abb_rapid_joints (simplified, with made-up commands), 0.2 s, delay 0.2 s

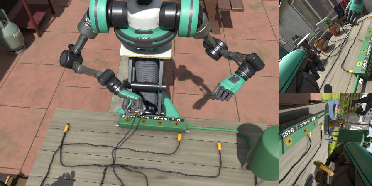R joints 28 38 -40 126 -129 50 112, 495 -2 148, 75 21 -63, -25 97 2, 3, tips 18 34 105, 18 58 107, 6 45 63, -10 43 56, -22 42 51. L joints -10 30 45 123 94 -87 -49, 402 347 196, 28 -30 -91, -60 68 -41, 18, tips 17 -24 106, 17 -70 108, 6 -43 74, -10 -40 66, -21 -39 60. Torso joints 280. Base. Camera 1066 112 1035, -62 -10 -78, -11 99 -4
T_ROB_R: MoveAbsJ [28.3,38.4,-39.7,125.8,-129.3,50.4,112.2], v10, fine, tool0;
T_ROB_R: g_MoveTo 2.7;
T_ROB_R: Set_thumb [17.8,34.0,105.4];
T_ROB_R: Set_index [18.4,58.3,107.0];
T_ROB_R: Set_middle [6.5,45.2,63.0];
T_ROB_R: Set_ring [-9.9,43.1,55.8];
T_ROB_R: Set_little [-21.9,41.7,50.9];
T_ROB_L: MoveAbsJ [-10.2,30.4,45.2,123.1,94.5,-87.4,-49.0], v10, fine, tool0;
T_ROB_L: g_MoveTo 17.6;
T_ROB_L: Set_thumb [17.2,-24.0,106.4];
T_ROB_L: Set_index [16.9,-69.7,107.9];
T_ROB_L: Set_middle [6.3,-43.5,74.4];
T_ROB_L: Set_ring [-9.9,-40.1,66.3];
T_ROB_L: Set_little [-21.4,-39.3,59.7];
Set_torso [279.6];
Set_base [0.0,0.0,0.0];

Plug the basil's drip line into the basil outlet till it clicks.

T_ROB_R: MoveAbsJ [16.6,34.2,-45.1,123.2,-144.2,33.2,101.0], v300, fine, tool0;
T_ROB_R: g_MoveTo 0.0;
T_ROB_R: Set_thumb [19.5,48.6,97.9];
T_ROB_R: Set_index [21.6,43.4,98.4];
T_ROB_R: Set_middle [6.5,44.4,62.6];
T_ROB_R: Set_ring [-10.0,43.3,55.6];
T_ROB_R: Set_little [-21.4,41.4,50.9];
T_ROB_L: MoveAbsJ [-10.2,30.3,45.3,123.0,94.4,-87.4,-49.1], v10, fine, tool0;
T_ROB_L: g_MoveTo 17.9;
T_ROB_L: Set_thumb [17.2,-23.9,106.4];
T_ROB_L: Set_index [16.5,-69.8,107.9];
T_ROB_L: Set_middle [6.3,-44.0,73.8];
T_ROB_L: Set_ring [-10.0,-40.9,66.3];
T_ROB_L: Set_little [-21.0,-39.3,59.0];
Set_base [0.1,0.0,0.0];
